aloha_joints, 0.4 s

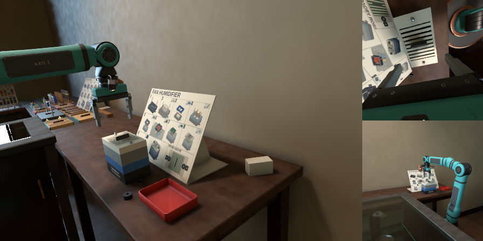R joints -9 -16 104 0 92 -86, 478 70 203, 0 1 -100, -100 -9 0, 110. Camera 250 -765 407, 50 82 -27, 84 -54 -10
[-0.162, -0.287, 1.823, 0.008, 1.604, -1.496, 1.00]

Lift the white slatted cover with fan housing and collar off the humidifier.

[-0.152, -0.286, 1.993, 0.002, 1.434, -1.507, 1.00]
